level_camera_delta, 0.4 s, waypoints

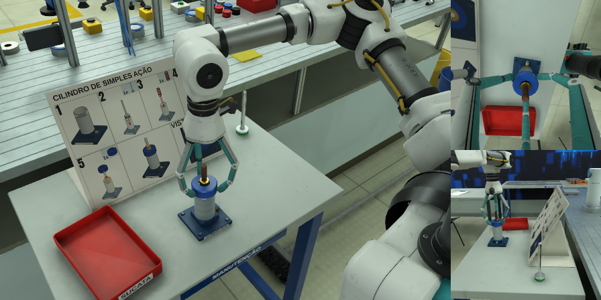R -31 622 623, 0 100 0, 27 0 -96, 57, tips 0 -35 199, 30 18 199, -30 18 199. Camera 742, 2 64 77, 100 -2 0

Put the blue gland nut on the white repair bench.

R500500500500475500492t500509498i489494498m510494498
